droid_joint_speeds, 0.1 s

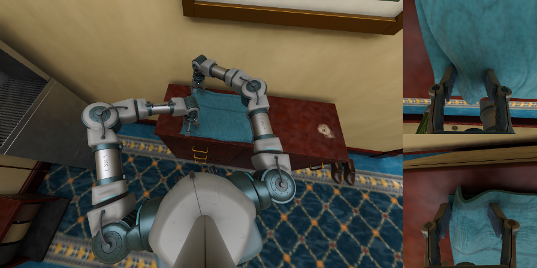R joints 98 19 -108 53 -75 73 -121, 665 -154 861, 5 9 -100, -44 -89 -10, 57. L joints 106 5 -110 97 98 -72 61, 429 -56 862, 2 3 -100, -45 -89 -4, 44. Torso joints 300. Base. Head -16 68. Camera 92 -17 1578, 36 -10 -93, -28 -96 0

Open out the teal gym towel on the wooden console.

[0.01, 0.06, 0.01, 0.10, -0.01, -0.04, 0.03, 0.51, 0.00, -0.01, 0.00, -0.01, 0.00, 0.00, 0.00, 0.58, 0.000, 0.000, 0.000, 0.00, 0.00, 0.00]
